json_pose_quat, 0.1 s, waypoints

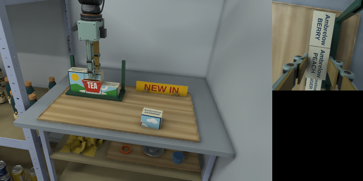R 946 16 137, 0 1 -100, 100 1 0, 49. Camera 116 -294 520, 87 11 -48, 15 -99 5
{"arm": {"position": [0.946, 0.016, 0.137], "rotation": [0.004, -0.704, -0.710, -0.001], "gripper": 0.049}}

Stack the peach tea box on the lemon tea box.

{"arm": {"position": [0.945, 0.016, 0.138], "rotation": [0.001, -0.707, -0.707, 0.002], "gripper": 0.070}}
